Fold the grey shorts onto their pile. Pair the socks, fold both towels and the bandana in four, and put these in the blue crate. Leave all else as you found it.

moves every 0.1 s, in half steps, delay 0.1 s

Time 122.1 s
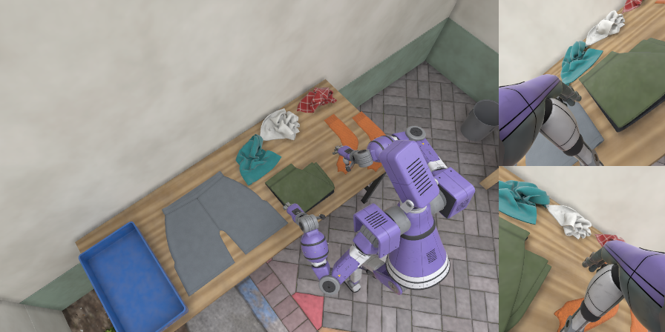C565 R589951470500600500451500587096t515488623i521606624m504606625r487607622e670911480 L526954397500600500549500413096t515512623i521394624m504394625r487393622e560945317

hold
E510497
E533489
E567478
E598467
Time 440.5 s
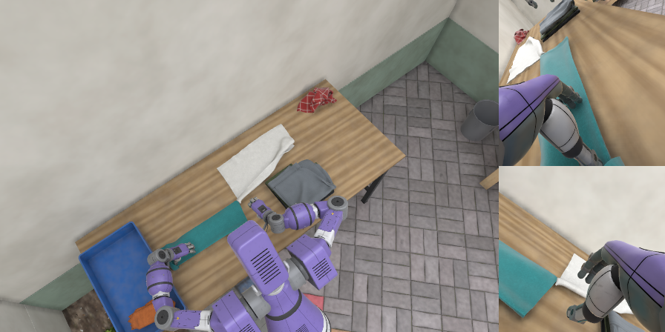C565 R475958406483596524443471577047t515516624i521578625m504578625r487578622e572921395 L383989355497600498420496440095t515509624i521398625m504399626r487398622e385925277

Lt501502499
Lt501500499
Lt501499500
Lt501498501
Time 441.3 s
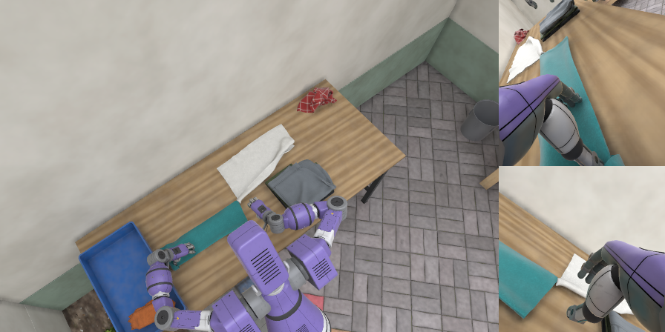C565 R474958406483596523443471577047t515516624i521578625m504578625r487578622e571922395 L382990355497600498420496440096t516509623i521398626m504397626r487396622e385925277

R454516501494500495500e446522515 L500502500501500498500t499497501
R449522502492500494500
R446528502490500493500 L500502500501500498500t499499500
R449532502490498493500
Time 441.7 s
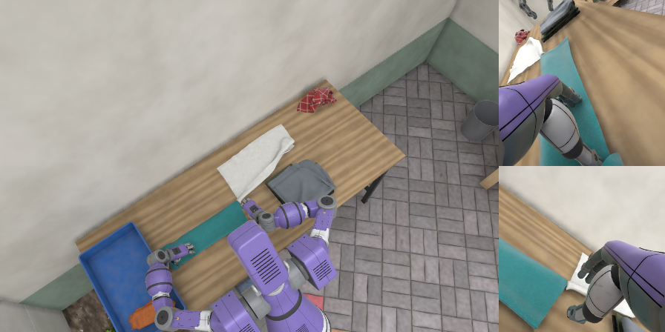C565 R465962406487598518442478578047t515516624i521578625m504578625r487578622e560927398 L382990355498600498420497440093t516506624i521398626m504397626r487396622e385925277

R450534503490498493500 L500500500501500498500
R456534505490500493500
R459536505490500493500 L500502500501500498500
R465538506492500494500
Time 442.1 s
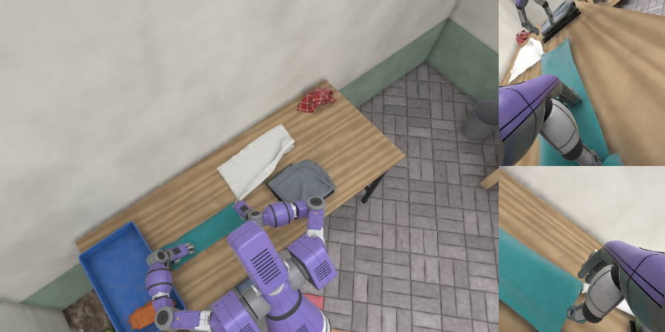C565 R455970407493599510440488579047t515516624i521578625m504578625r487578622e548932398 L382990355498600499420498440094t515507624i521399626m504397626r487396622e385925276

R467542508490500493500 L500500500501500498500
R473546510492500494500e470508497 L500500500502502497500
R476546509494500495500
R481546508495500496500 L500502500502500497500
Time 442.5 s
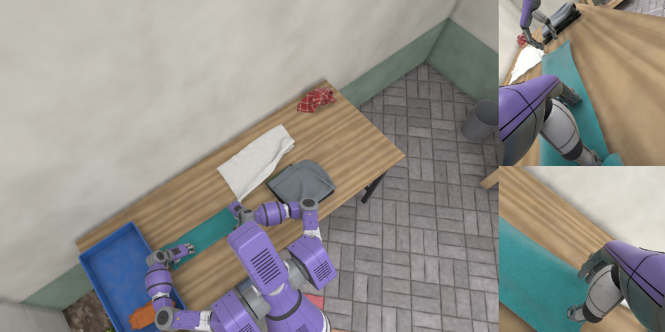C565 R448980408498600504440496580047t515515624i521578625m504578625r487578622e540935398 L382990355500600500420500441094t515507624i521399626m504397626r487396622e385926276

R485542506496500499500 L500502500502500497500
R491534506497500500500 L498500499502500497500
R494526505498500499500
R496516502 L500502500
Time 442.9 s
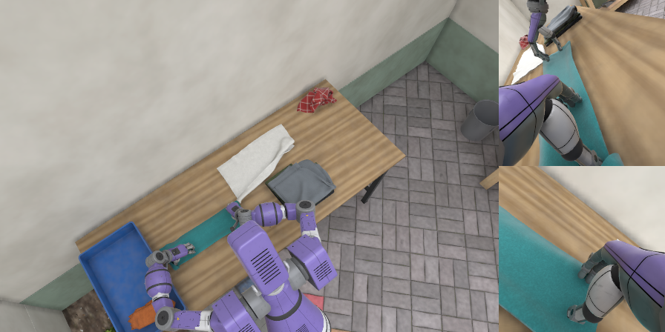C565 R445988409499600500440499580047t515515624i521578625m504578625r487578622e537938396 L382989355502600501420502440094t515507624i521399626m504397626r487396622e385926276

R499508502 L500502500501500498500
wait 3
Ri499500500
R500502500
hold
hold
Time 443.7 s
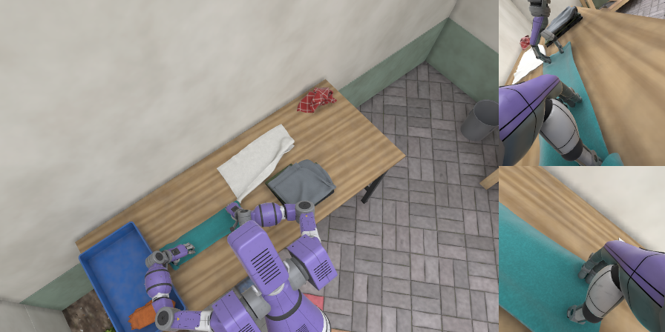C565 R445989410500600500440499580047t515515624i521578625m504578625r487578622e536938396 L382989355502600502420502440094t515507624i521399626m504397626r487396622e385926276

R500504500
hold
Ri500500501
hold
Lt500499500
R499504502i501500500
R502504504
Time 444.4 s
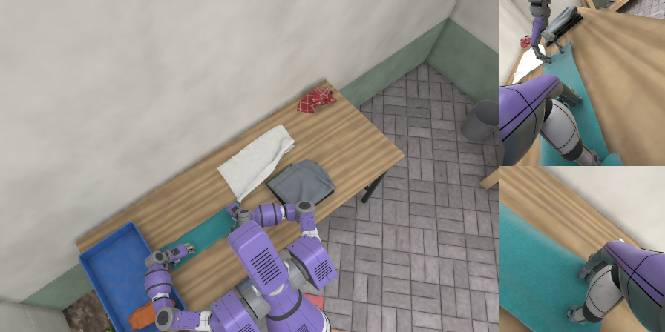C565 R445990410499600501440499580047t515515624i521578626m504578625r487578622e536938396 L382989355502600502420502440094t515507624i521399626m504397626r487396622e385926276

R510502507
R514502511
R516504512i500501500
R514504511i500501499
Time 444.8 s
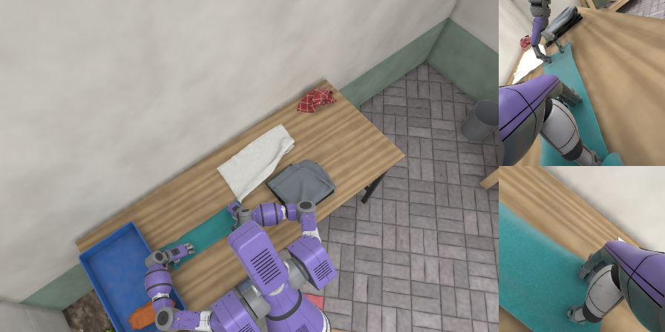C565 R446990411499600501440499580047t515515624i522577626m504578625r487578622e538938396 L382989355502600502420502440093t515506623i521399626m504397626r487396622e385926276

R514504511
R516504512i499501500
R516504512i499501500m500501501 Lt501499500
R518504513
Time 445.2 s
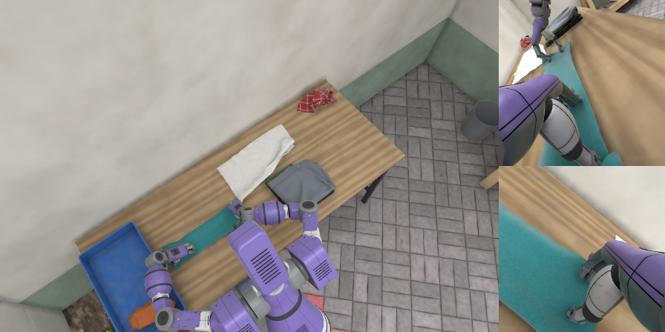C565 R449990413499600500440499580047t515515624i522578625m504578625r487578622e540937396 L382989355502600502420502440093t515506624i521399626m504397626r487396622e386926276

R518504513 Lt501500500
R516504512m499501500
R516504512t499501500
R518504513
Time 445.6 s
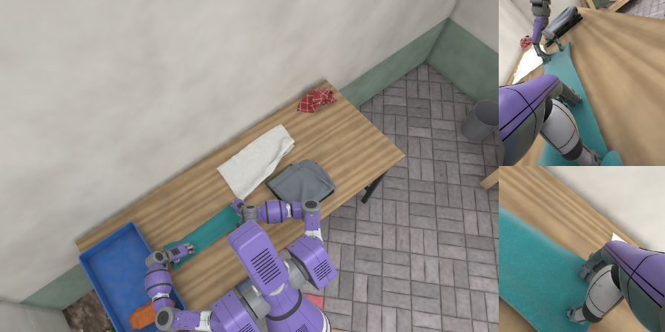C565 R452990415499600500439499580048t515515624i521578625m505578626r487578622e543937396 L382989355502600502420503440091t515504624i521399626m504397626r487396622e386926276

R518504513
R516504515i499500501m499500500r501500499
R516504515
R518504513t499500500
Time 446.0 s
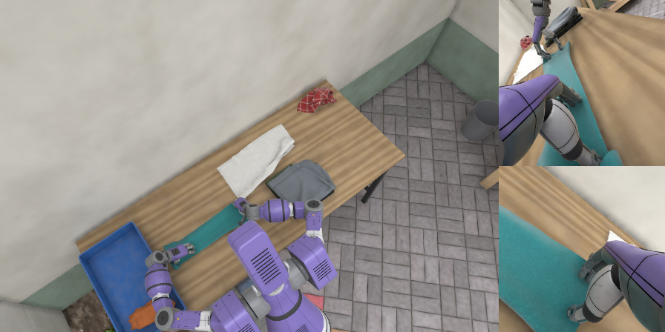C565 R455990417499600500439499580047t515516624i521579625m504579625r488578622e546936396 L383989355502600502420503440091t515504624i521399626m504397626r487396622e385926276

R518504513
R516504512i500499500r499500501 Lt501502500
R516504512t499499500
R513504510
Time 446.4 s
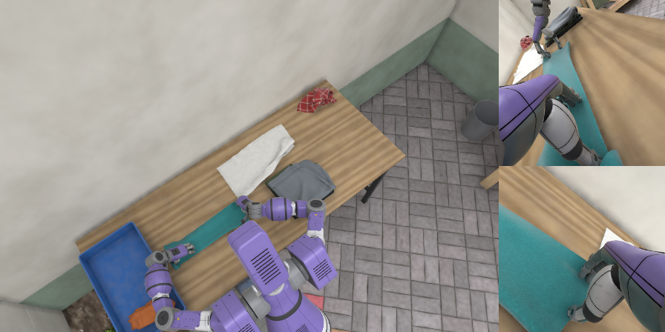C565 R458990420499600501440499580047t515516624i520579626m503578625r488578621e549935397 L383989355502600502420503440091t516504624i521399626m504397626r487396622e386926276

Rt500499500i500499499m500499500
R504504501t501500500
Rm501499500
Ri500499500
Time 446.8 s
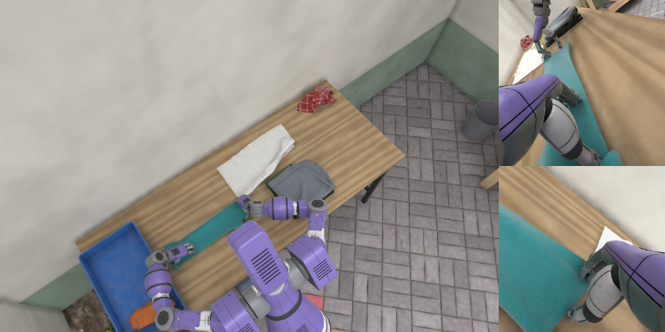C565 R460990421499600501440499580047t515515624i521578625m503578625r487578622e551934397 L383989355502600502420503440091t516504624i521399626m504397626r487396622e386926276

L500504500
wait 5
Ri499499500
hold
Rm499500500
hold
hold
hold
hold
Ri499499501
hold
Rm501501501
Ri500499500
hold
hold
R500504500
Ri499499499m500501500
hold
Ri499500499m500501499 Lt501501500
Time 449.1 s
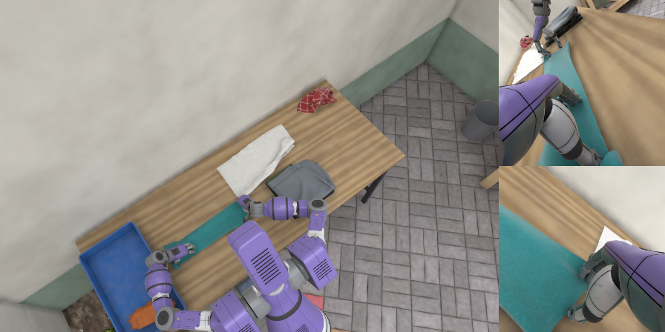C565 R460990421499600501440499580047t515516624i521578625m504578626r487578622e551934396 L383989355502600502420502440091t516504624i521399626m504397626r487396622e386926276

hold
R500500500 L498502499t502502500
R498490499 Lt502502499
R497476498498502499500i500499500m499500500 L498500499
R496466495
R496466489i501500501 L500500500500498500500t502501500
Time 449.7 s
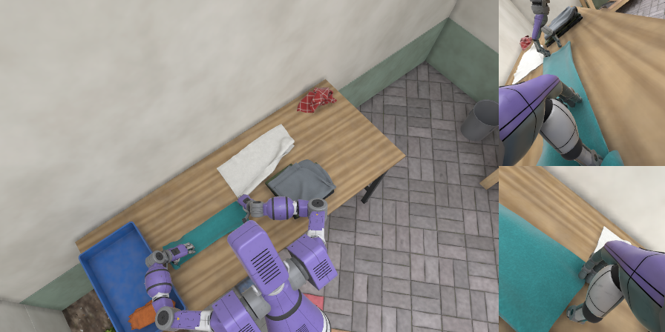C565 R460988421500600500440500580047t515516624i520578625m504579625r487578622e550933397 L382989355502600502420502441092t517505624i521399626m504397626r487396622e385926276

R496478479m500499501 L500500500t502500501
R496490469498500499500 L500500500499500502500
R496498455 L500498500t501500500
R495500446 Lt501501499
